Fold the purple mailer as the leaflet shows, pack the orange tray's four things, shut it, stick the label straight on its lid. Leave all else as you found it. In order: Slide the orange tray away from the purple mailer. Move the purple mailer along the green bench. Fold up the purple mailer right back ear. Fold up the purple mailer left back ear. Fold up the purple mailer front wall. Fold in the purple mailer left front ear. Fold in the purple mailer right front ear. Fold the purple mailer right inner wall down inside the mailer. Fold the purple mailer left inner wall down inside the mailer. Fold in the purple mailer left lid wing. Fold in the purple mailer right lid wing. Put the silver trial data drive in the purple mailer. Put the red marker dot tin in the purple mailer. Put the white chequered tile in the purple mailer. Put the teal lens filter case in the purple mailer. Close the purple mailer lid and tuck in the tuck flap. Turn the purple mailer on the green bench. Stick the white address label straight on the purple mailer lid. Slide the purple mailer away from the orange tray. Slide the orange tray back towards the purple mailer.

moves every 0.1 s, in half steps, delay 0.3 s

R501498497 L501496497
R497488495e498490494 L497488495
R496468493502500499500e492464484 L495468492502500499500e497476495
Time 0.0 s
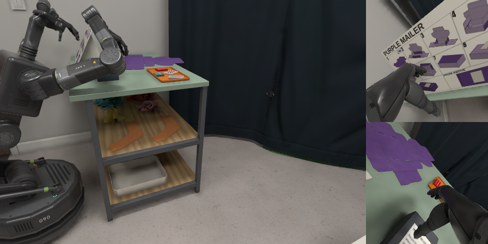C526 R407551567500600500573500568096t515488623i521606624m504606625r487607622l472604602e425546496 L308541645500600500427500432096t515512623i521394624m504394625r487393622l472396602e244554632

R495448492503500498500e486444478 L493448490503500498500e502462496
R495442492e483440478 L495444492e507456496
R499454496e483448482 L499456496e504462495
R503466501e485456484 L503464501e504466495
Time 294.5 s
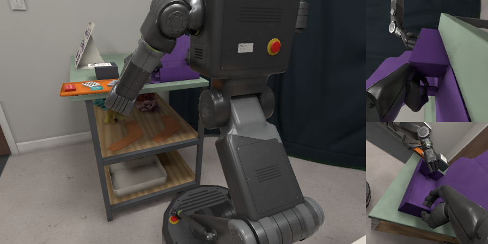C526 R518564571495600499403495476012t516534621i522559622m506562622r490540559l479540554e610512544 L463572555486562577416534458000t508462607i519450608m507453561r490457556l478458551e448567435

Rt502526489i499493498r499501499l500501499
R500504500t502528488i498491497m499484494l500501499
R501504502r499502499 L501520502
R504504502i499491497
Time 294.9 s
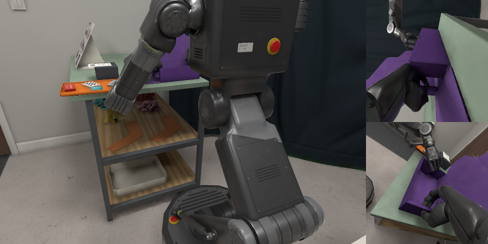C526 R518563571500600501403500476011t516535622i523558623m506562623r491541557l479541552e609509545 L463572555486562577416534458000t508462607i519450608m507453561r490457556l478458551e448566435

R504504502
R504504502
R506500501496500505500
R507498503495500511500
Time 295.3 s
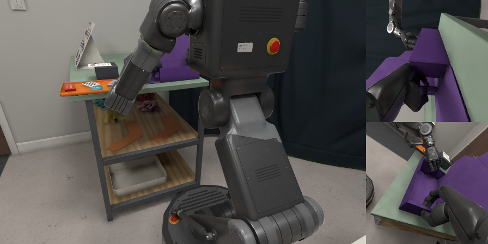C526 R518563571499600501403499476010t516536623i523559623m507563624r490543556l478542551e609509545 L463572555487562577416534458000t508462607i519450608m507454561r490457556l478458551e448567435

R507494503495502515500t501526488i498489496m498482492
R505490504495502515500
hold
hold
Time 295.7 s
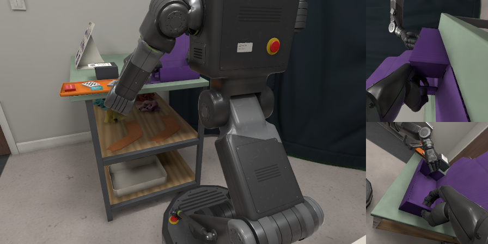C526 R519563571494600498403494475010t516537622i523560624m507563625r490543556l478542551e611510544 L463572555487562577416534458000t508462607i519450608m507454561r490457556l478458551e448567435

hold
R501506502501500497500
R501514502503500493500
R498520501502502492500
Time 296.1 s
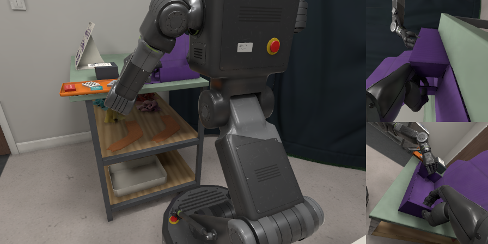C526 R519562571489599497404488476009t515537622i522560624m506563625r490543556l478542551e613512543 L463572555487562577416534458000t508462607i519450608m507454561r490457556l478458551e448567435

R498520501502502492500
R500522500
R501520502
R501516502
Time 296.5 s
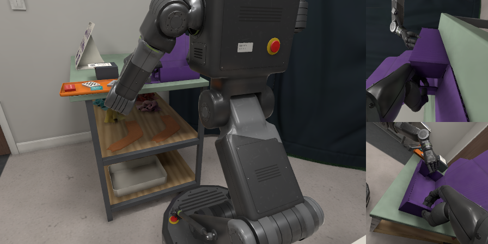C526 R519563571492600498403492476009t515536622i522559623m506562625r490543556l478542551e612512544 L463572555487562577416534458000t508462607i519450608m507454561r490457556l478458551e448566435

R501512502497500499500
R501508502498500501500
R501504502498500501500
R501504502498500501500
hold
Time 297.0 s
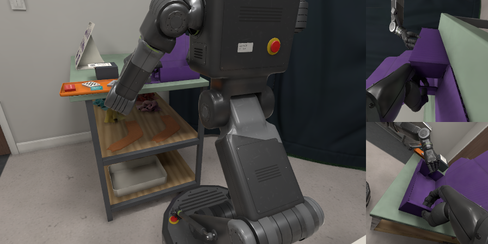C526 R519563571492600499403492476009t515536622i522558623m506562624r490543556l478542551e612512544 L463572555487562577416534458000t508462607i519450608m507454561r490457556l478458551e448566435

R501508502501502497500
R500514500501502494500
R498518501501500494500t503525489m499482491
R501522502500500493500
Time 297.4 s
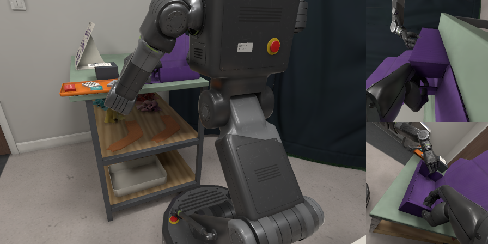C526 R519563571491600498403491476009t515536622i522559623m506562625r490543556l478542551e612512543 L463572555487562577416534458000t508462607i519450608m507454561r490457556l478458551e448567435

R501524502
hold
Rt505528487i499491497m501485494
hold
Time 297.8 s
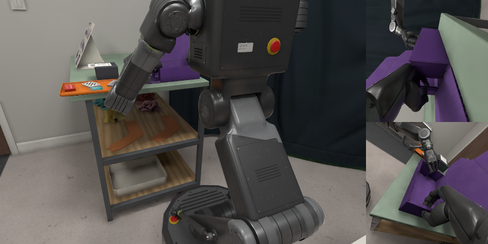C526 R519563571493600499403493476010t514536623i522558623m505562624r490543556l478542551e611512544 L463572555487562577416534458000t508462607i519450608m507454561r490457556l478458551e448566435

hold
hold
R503518501497500499500
R503512501
R501508502498500501500
